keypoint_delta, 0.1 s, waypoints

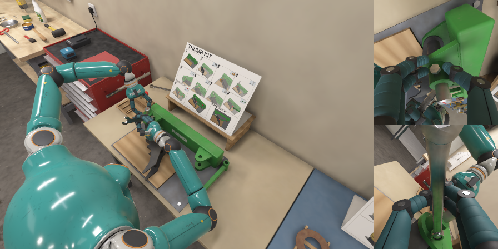R -229 721 662, -73 1 68, 38 -82 42, 0, tips 0 -2 143, 12 -1 145, -12 -1 145. L -216 772 760, 30 91 -29, 89 -16 43, 23, tips 0 20 146, 12 -19 146, -12 -20 147. Base. Camera 900, 0 75 66, 100 0 0

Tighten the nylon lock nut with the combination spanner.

R500500500500500500500500500t500520486i500482490m500483490 L513502514478504474470490469t500501499i500500500m500499500 B500500500
